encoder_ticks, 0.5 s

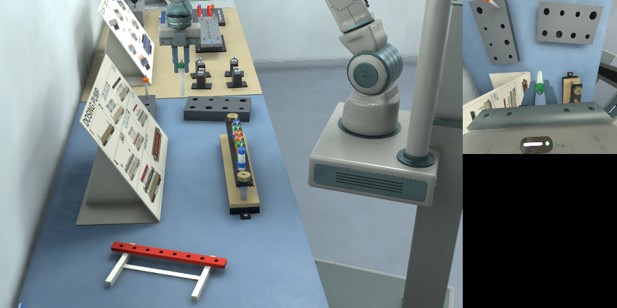R joints 14 28 26 95 -14 60 -98, 580 46 206, 1 0 -100, -91 -41 -1, 17. Torso joints 501. Base. Camera -135 1564 844, 31 -82 -48, -94 -35 -1
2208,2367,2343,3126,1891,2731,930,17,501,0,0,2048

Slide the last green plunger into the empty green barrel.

2183,2210,2388,3341,1950,2665,1000,0,501,0,0,2048
